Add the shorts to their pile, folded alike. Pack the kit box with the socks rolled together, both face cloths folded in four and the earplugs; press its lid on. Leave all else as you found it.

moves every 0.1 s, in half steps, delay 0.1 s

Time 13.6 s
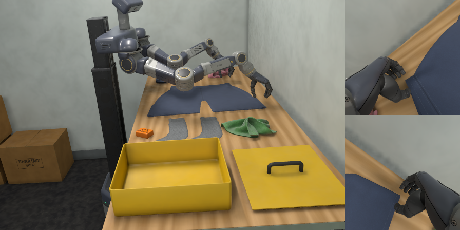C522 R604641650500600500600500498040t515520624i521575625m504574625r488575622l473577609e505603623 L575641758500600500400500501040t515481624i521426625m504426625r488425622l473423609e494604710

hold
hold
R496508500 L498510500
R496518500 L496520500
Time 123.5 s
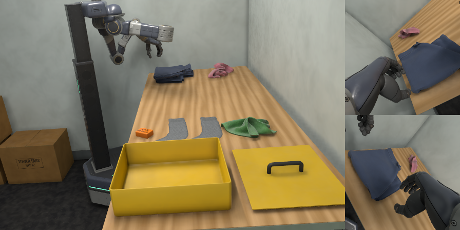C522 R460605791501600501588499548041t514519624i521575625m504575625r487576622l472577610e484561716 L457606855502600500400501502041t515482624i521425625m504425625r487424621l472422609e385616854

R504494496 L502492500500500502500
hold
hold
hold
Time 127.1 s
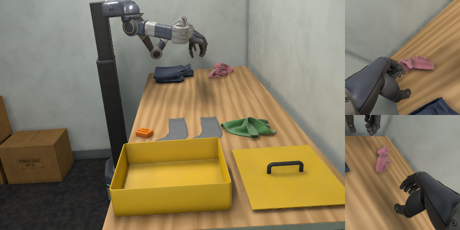C522 R532607768499600499592501540041t514519624i521575625m504575625r487576622l472577610e505558678 L542609832500600500400500508041t515482624i521425625m504425625r487424621l472422609e459609845

R570508528502488498500 L562514530500484498500
R568508526502488498500 L558514531500484498500
R564506526500488500500 L556512529500484498500
R562506524500490500500 L554512527500486498500
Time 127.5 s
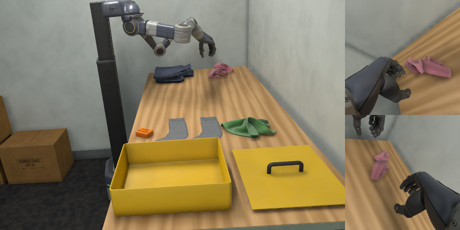C522 R548609774500600500587500549041t514519624i521575625m504575625r487576622l472577610e508559684 L556613839499600500400499496041t515482624i521425625m504425625r487424621l472422609e466604846

R558506525502490498500e514498533 L549512523502486498500
R549506521502492498500 L541508522502488498500
R527502510500496498500 L523504513
R506500502 L506500504500498498500
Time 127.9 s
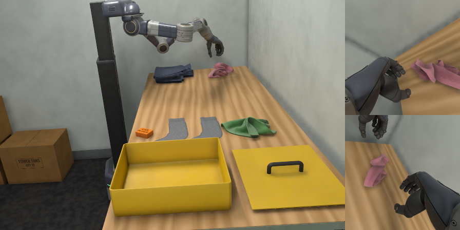C522 R562610780500600500583500555041t514519624i521575625m504575625r487576622l472577610e511558691 L568615845500600500401500485041t515482624i521425625m504425625r487424621l472422609e472599846

hold
hold
hold
hold
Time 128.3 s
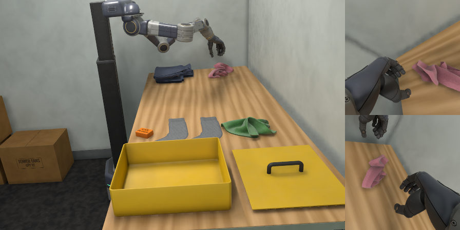C522 R563610780500600500583500556041t514519624i521575625m504575625r487576622l472577610e511559692 L569615845500600500401500485041t515482624i521425625m504425625r487424621l472422609e473599846

B504500500
B513498500
B525497500
B532496499
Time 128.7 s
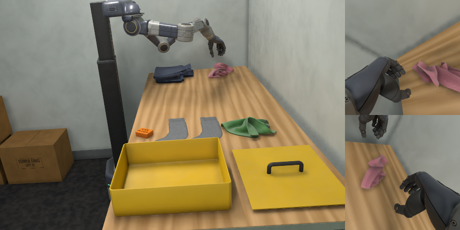C522 R564610780501600500583500556041t514519624i521575625m504575625r487576622l472577610e513559692 L570615845501600500401501485041t515482624i521425625m504425625r487424621l472422609e475599846

L506504498500500502500 B532496499
R500500500 L500500498 B525497500
B512498500
hold
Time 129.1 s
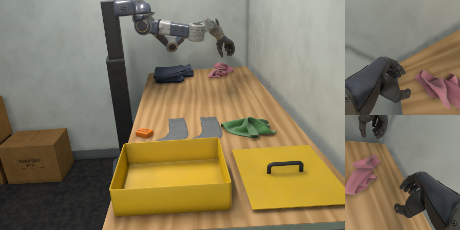C522 R580612780499600500583501555041t514519624i521575625m504575625r487576622l472577610e526559692 L586617845499600500401499485041t515482624i521425625m504425625r487424621l472422609e488599846

hold
hold
hold
hold
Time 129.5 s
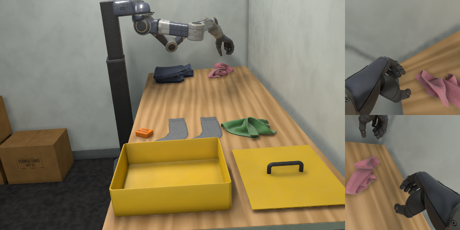C522 R577609780501600500583499555041t514519624i521575625m504575625r487576622l472577610e527558692 L583615845501600500401501485041t515482624i521425625m504425625r487424621l472422609e488599846

hold
hold
hold
hold
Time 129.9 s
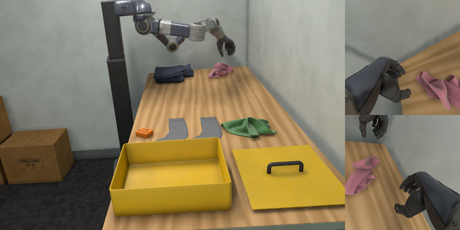C522 R579611780500600500583500555041t514519624i521575625m504575625r487576622l472577610e527559692 L585616845500600500401500485041t515482624i521425625m504425625r487424621l472422609e489599846

L502506496500510498500
L506514492500520496500
L506516492498526496500
L505514490498528496500i500499500m500499500r500499500l500499500
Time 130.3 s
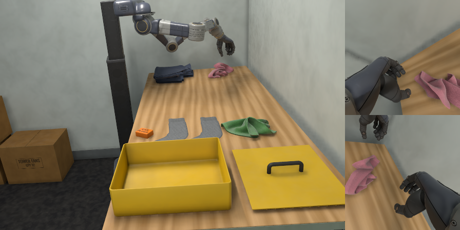C522 R579610780500600500583500555041t514519624i521575625m504575625r487576622l472577610e527559692 L585617844501600500400501492041t515482624i521425625m504425625r487424621l472422609e488599846

L505516490498530494500
L507516488498532494500
L507518488500532494500
L507520488500532494500t500501500
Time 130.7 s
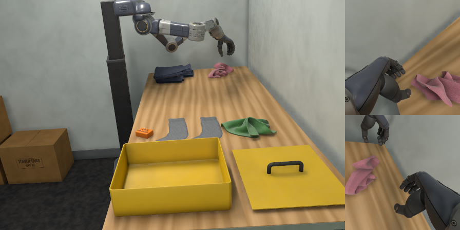C522 R578610780500600500583500555041t514519624i521575625m504575625r487576622l472577610e527559692 L587621842504600498401505515042t515482624i521424625m504424625r487424621l472422610e488599847

L507520490498532494500
L507518490498534494500
L507518488498532494500
L507518488498532496500
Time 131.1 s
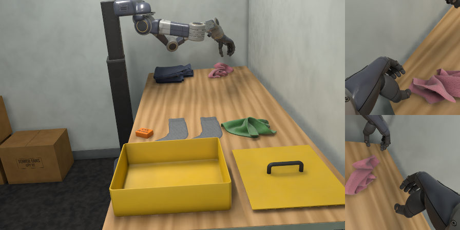C522 R579611780500600500583500555041t514519624i521575625m504575625r487576622l472577610e527559692 L590626839508600495408509539043t515482624i521424625m504424625r487424621l472422610e489598848

L507516490500530496500
L505516490500528494500
L503514490498526494500
L504512492498524496500
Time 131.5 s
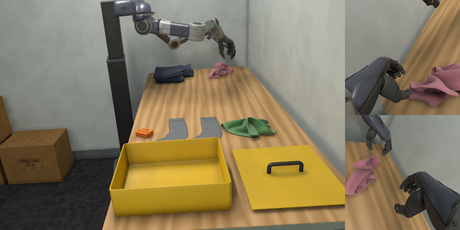C522 R579611780500600500583500555041t514519624i521575625m504575625r487576622l472577610e527559692 L592630837510599492420512559043t515482624i521424625m504424625r487424621l472422610e493594848

L502506494500514498500
hold
hold
hold
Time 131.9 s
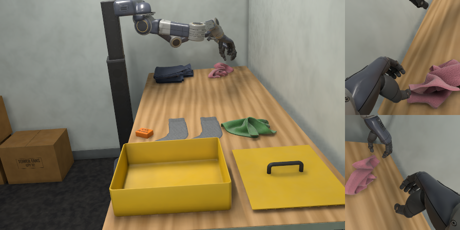C522 R579611780500600500583500555041t514519624i521575625m504575625r487576622l472577610e527559692 L593632836510599491427514567043t515482624i521424625m504424625r487424621l472422610e495591847

L498510500
L498522500t500499500r500501500l500501500
L498528500t501494500i500503500m500501500
L500530500t500498500i500502500m500502500r500502500l500502500
